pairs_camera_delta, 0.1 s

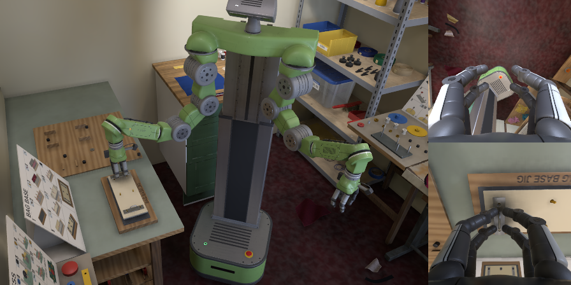R -419 134 1681, -5 80 60, 44 55 -71, 6, tips 18 -10 147, 18 12 146, -18 12 147, -18 -13 147. L 513 245 1520, -4 80 60, -72 39 -58, 40, tips 18 28 147, 18 -28 146, -18 -28 146, -18 28 146. Base. Camera 2031, 4 -80 -60

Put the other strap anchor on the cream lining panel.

R: position x=+0 y=+6 z=+6 rotation rx=-0.1 ry=+0.7 rz=-0.1 grip=-6 thumb thumb_x=+0 thumb_y=+5 thumb_z=-2 index index_x=+0 index_y=-6 index_z=-2 middle middle_x=+0 middle_y=-9 middle_z=-4 ring ring_x=+0 ring_y=+8 ring_z=-3 | L: position x=+0 y=+0 z=+0 grip=+1 index index_x=+0 index_y=+0 index_z=+0 middle middle_x=+0 middle_y=+0 middle_z=+0 ring ring_x=+0 ring_y=+0 ring_z=+0 | base forward=+0 left=+0 turn_left=+0.0
